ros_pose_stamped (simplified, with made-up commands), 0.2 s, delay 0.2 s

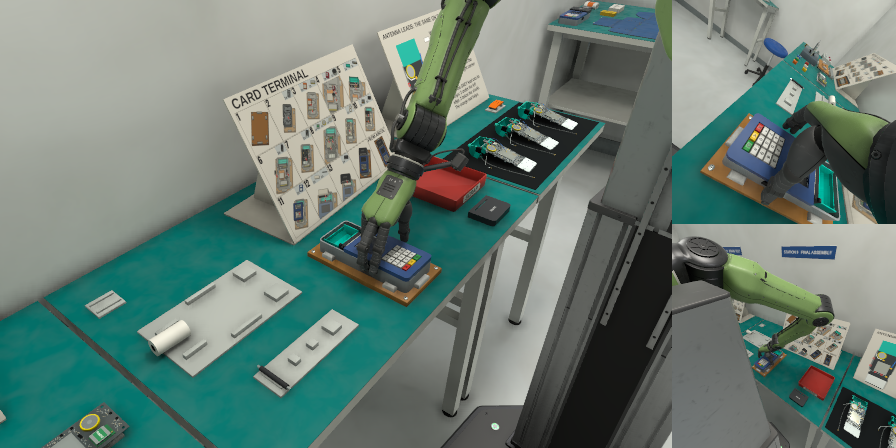R 191 -364 866, 1 0 -100, 99 10 1, 96, tips 15 -10 124, 24 103 125, 6 103 125, -10 40 66. Base. Camera 791 93 1443, -59 -57 -57, -70 71 0
pose: {position: {x: 0.1914, y: -0.3640, z: 0.8662}, orientation: {x: 0.670, y: 0.742, z: 0.004, w: 0.004}}
gripper: {position: 0.0960}
thumb: {thumb_x: 0.0154, thumb_y: -0.0097, thumb_z: 0.1238}
index: {index_x: 0.0240, index_y: 0.1033, index_z: 0.1251}
middle: {middle_x: 0.0062, middle_y: 0.1034, middle_z: 0.1249}
ring: {ring_x: -0.0101, ring_y: 0.0399, ring_z: 0.0662}
base: {forward: 0.0000, left: 0.0000, turn_left: 0.000}

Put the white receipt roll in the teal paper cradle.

pose: {position: {x: 0.1919, y: -0.3642, z: 0.8928}, orientation: {x: 0.670, y: 0.742, z: 0.004, w: 0.005}}
thumb: {thumb_x: 0.0154, thumb_y: -0.0098, thumb_z: 0.1238}
index: {index_x: 0.0240, index_y: 0.1032, index_z: 0.1251}
middle: {middle_x: 0.0061, middle_y: 0.1029, middle_z: 0.1248}
ring: {ring_x: -0.0101, ring_y: 0.0399, ring_z: 0.0663}
